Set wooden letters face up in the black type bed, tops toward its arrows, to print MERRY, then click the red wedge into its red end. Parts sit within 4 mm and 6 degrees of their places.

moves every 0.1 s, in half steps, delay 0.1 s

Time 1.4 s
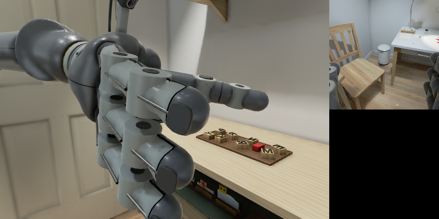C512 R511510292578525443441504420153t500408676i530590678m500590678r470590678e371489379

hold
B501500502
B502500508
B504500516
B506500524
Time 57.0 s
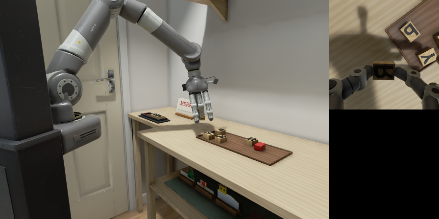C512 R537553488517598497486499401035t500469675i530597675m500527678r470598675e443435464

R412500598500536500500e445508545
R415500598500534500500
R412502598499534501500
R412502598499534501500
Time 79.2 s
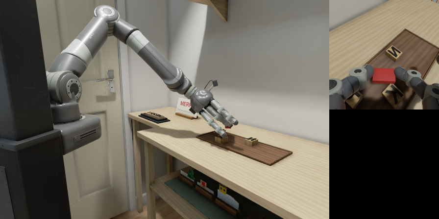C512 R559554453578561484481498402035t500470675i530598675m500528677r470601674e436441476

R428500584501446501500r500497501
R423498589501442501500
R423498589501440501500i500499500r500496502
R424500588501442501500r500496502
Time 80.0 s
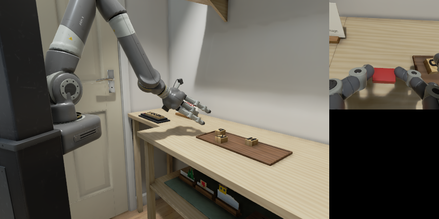C512 R526553494563561548562497422035t500470675i530594676m500528677r470595676e435426448

R427502591500440503500
R430502591500442503500
R430504591500442503500
R432502592500440503500
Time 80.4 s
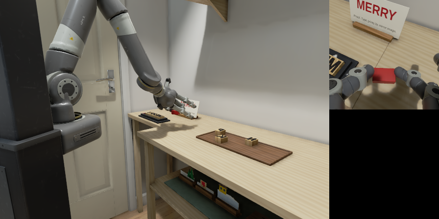C512 R509553515536561570590497456035t500470675i530594676m500528677r470595676e437426448

R433504591500440503500
R433504593501440501500e523524540
R433504596500442500500e522528550
R432504598499442501500e523532551
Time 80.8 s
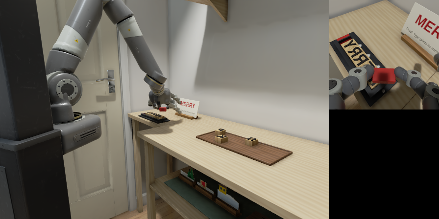C512 R492553536501561579600498500035t500470675i530594676m500528677r470595676e442431456

R433506596499442501500e528540555
R437514592499444501500e528546561
R443520586500450500500
R455522570501460501500
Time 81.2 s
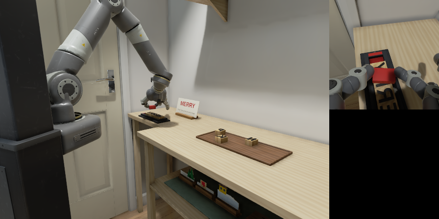C512 R476555557468562572591498542035t500470675i530594676m500528677r470595676e447440469

R469520548501474501500
R484516526500486500500
R493508510
hold
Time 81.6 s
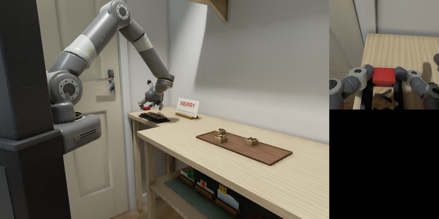C512 R469559566455562564581499558035t500470675i530594676m500528677r470595676e449446475

hold
hold
hold
hold
R503502500500502500500
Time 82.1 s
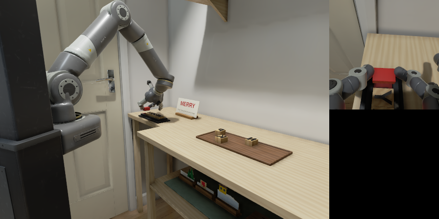C512 R469559566455562565582498558035t500470675i530594676m500528677r470595676e450446475

R504504498
R503506497
R501508499
R500510500
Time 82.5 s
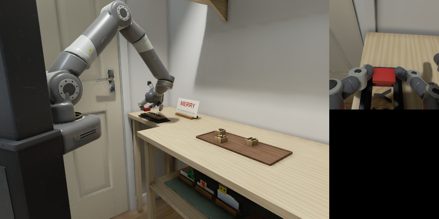C512 R470560565456562565582499557035t500470675i530594676m500528677r470595676e450446475

R500510500
R501510499
R503512497
R501512499
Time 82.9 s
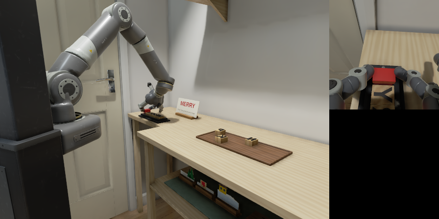C512 R470563565456562565582498557035t500470675i530594676m500528677r470595676e451448476

R500512500
R500510500
R500508500t500509498
R500506500
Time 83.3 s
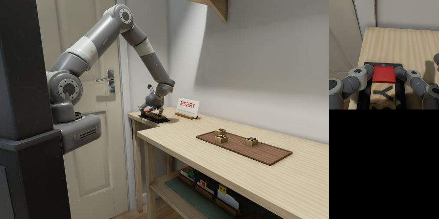C512 R470565565456562565582499557035t500470675i530594676m500528677r470595676e452449477

R500504500t500508498m500487496
R500502500
Rt500508498m500488497
Rm500489497
Rt500507498
Rt500505499m500492498
Rt500502499m500497499
Rt500499500m500501500
Rt500498500m500502500
Rt500497500m500503500
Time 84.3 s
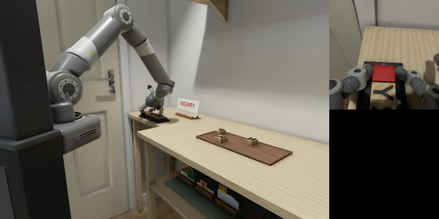C512 R470566565456562565582498557038t500468676i530594676m500529678r470595676e452449477

Rt500497500
Rm500502500
hold
hold
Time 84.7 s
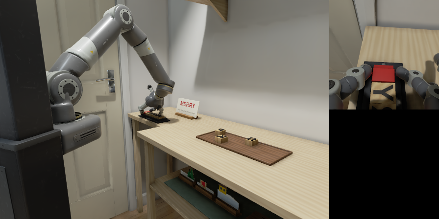C512 R470566565456562565582498557044t500465676i530594676m500532678r470595676e452449477

R500496500
R500490500
R500482500i500502499r500502499
R504478501i500515492m500501500r500515491
R514480505501500499500t500499500i500517491r500519489
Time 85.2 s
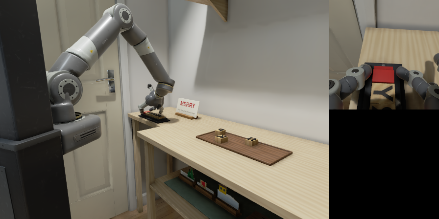C512 R470563565456562565582498557044t500465676i530595676m500532678r470596676e451447476

R526486510i500517490r500520488
R534494513501500499500i500515489r500516488
R536500514503500497500i500513490r500511491
R529500510i500510492r500507494
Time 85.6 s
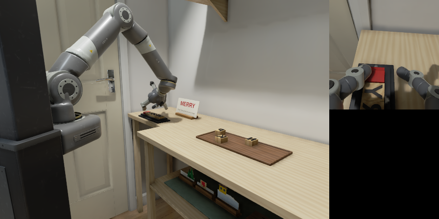C512 R476561567457562566582497557045t500465676i530616663m500533678r470619662e453449476

R519500506
R509500502
R501500501
Ri500501499
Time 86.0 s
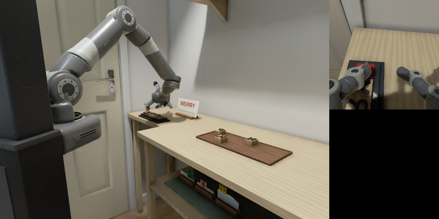C512 R480561569457562566582496557046t500465676i530624657m500533678r470624657e455451477

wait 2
R500504500
R500510500
R500512500
R500512500r500501500
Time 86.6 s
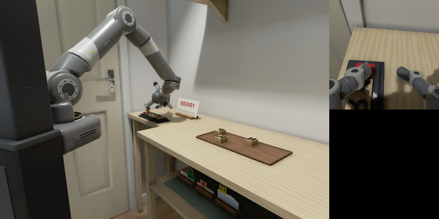C512 R480562569457561566582496557046t500465676i530625657m500533678r470624657e455451477

R500512500
R500516500
R500520500
R500524500t500499501
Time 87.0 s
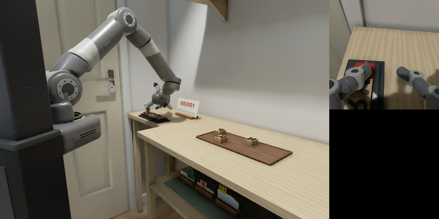C512 R480563569457561566582496557045t500465675i530625657m500533678r470624658e456452477

R500528500
R501502501500500497500
hold
hold
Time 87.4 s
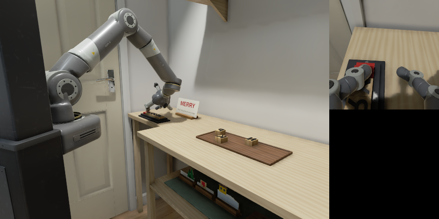C512 R480563569456561566582498557046t500464676i530625657m500533678r470624658e456452477

R499502499
Rt500499501
hold
R500500500500500497500
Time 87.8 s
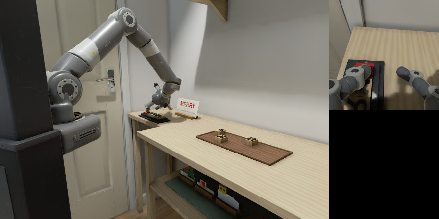C512 R480563569457561566582497557045t500465676i530625657m500533678r470624658e456452477

R499492499
R499476499t500492500m500507500
R500454500t500485499m500515500
R500436500t500478499m500522500
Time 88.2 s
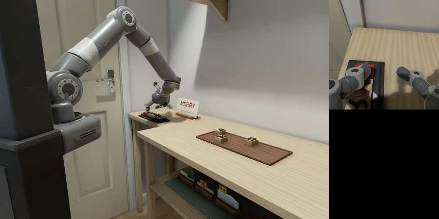C512 R480559569457561566582496557052t500461677i530625657m500536678r470624658e454449475

R497424500t500474499m500526500
R497418500499500501500t500471500m500527500
R499416501t500471500m500528500
R500420500499500501500t500470499m500527500
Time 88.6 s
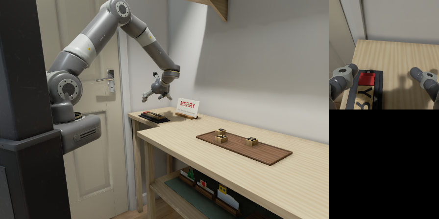C512 R479542569457562566583496556112t500432677i530625657m500567679r470624658e448441469

R500432500t500482500m500519499e477480487
R500460500t500492500e483490498
Rt500496500
Rt500497499m500501500
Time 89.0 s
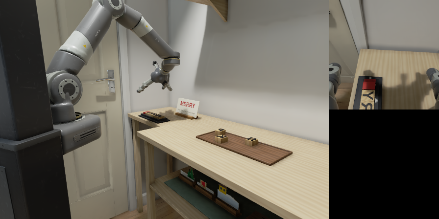C512 R479530569457562566583497556153t500410677i530625657m500590678r470624658e445438467

hold
hold
hold
hold
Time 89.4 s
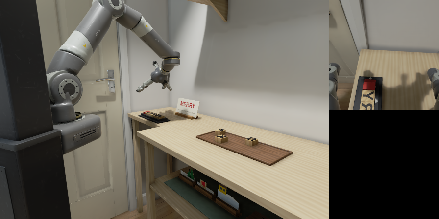C512 R479530569457562566582497557153t500408676i530625657m500591678r470624658e445438467

hold
hold
hold
hold
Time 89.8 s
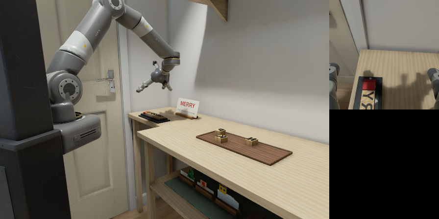C512 R479530569457562566582497557153t500408676i530625657m500591678r470624658e445438467

hold
hold
hold
hold
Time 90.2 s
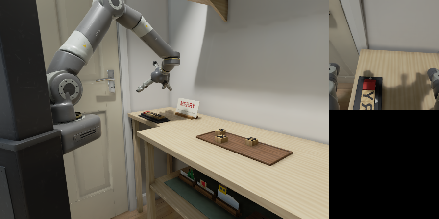C512 R479530569457562566582497557153t500408676i530625657m500591678r470624658e445438467

done
